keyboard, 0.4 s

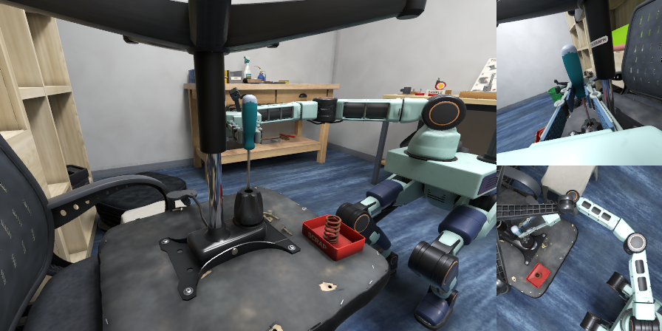R 1 107 499, 10 1 -99, -99 -2 -10, 21. Base. Camera 886, 0 33 94, 100 0 0

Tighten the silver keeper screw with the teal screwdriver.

> f4 q2 x21
